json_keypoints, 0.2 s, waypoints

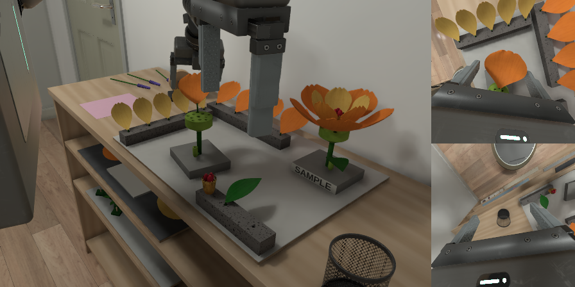R 343 -217 1243, 0 0 -100, 0 100 0, 110. L 475 294 1083, 2 38 -92, 97 -23 -8, 96. Base. Camera 201 -524 1371, 33 82 -47, 93 -37 1
{"right": {"points": [342.6, -217.7, 1362.9, 342.7, -282.4, 1242.7, 342.8, -152.4, 1243.0]}, "left": {"points": [473.0, 247.9, 1193.7, 531.3, 280.5, 1078.3, 418.6, 307.0, 1087.3]}, "base": [0.0, 0.0, 0.000]}

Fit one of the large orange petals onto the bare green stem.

{"right": {"points": [342.5, -217.7, 1362.9, 342.6, -282.4, 1242.7, 342.7, -152.4, 1243.0]}, "left": {"points": [470.2, 247.6, 1204.6, 528.5, 265.1, 1086.0, 415.6, 292.0, 1091.4]}, "base": [0.0, 0.0, 0.001]}
